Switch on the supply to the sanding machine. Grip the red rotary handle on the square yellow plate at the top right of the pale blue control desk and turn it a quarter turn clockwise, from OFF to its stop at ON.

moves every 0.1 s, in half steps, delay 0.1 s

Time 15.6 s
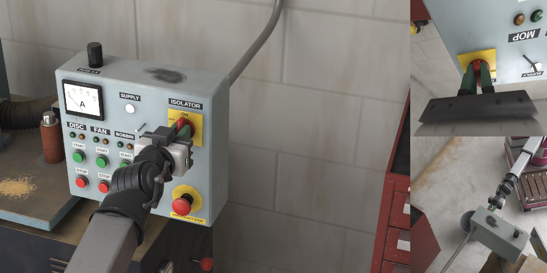C530 R488663535536502593407500536029e464667465

R498498499500500500528
R495496487504502502500
R489492467505502502528
R478492440504502502500
R468494418
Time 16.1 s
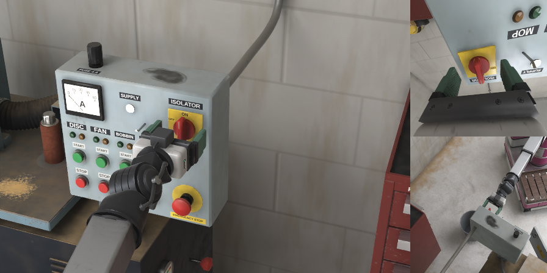C530 R487662530537500593407498537094e462667459

R462496407
R461496406
R465496421
R472498440
R483498464
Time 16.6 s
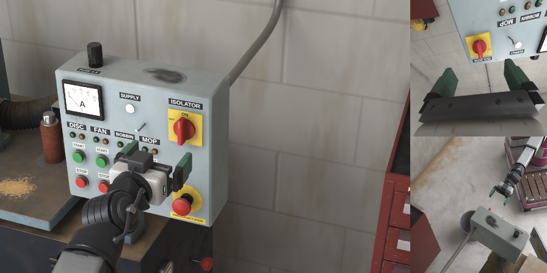C530 R478662509537500593407498537094e454667439

hold
hold
hold
hold
R498498499
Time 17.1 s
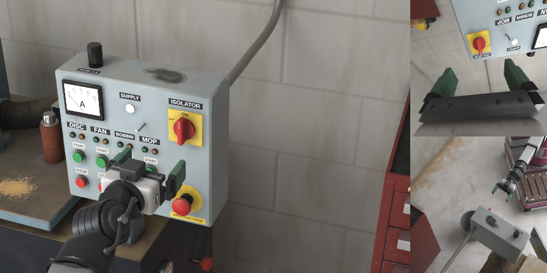C530 R477662506537500593407498537094e453667437

hold
R498500499
R496502500
hold
hold
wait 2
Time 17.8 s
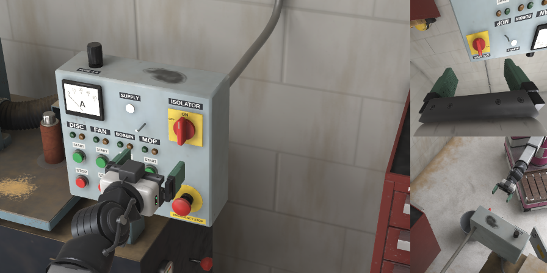C530 R477663506537500593407498537094e452668437

hold
hold
hold
hold
hold
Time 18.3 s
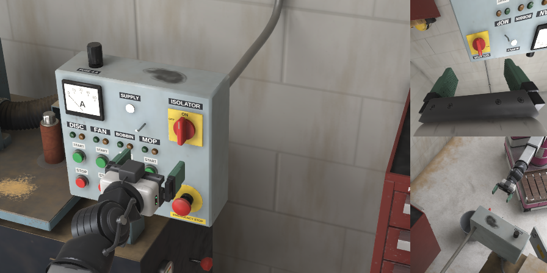C530 R477663506537500593407498537094e452668437

done
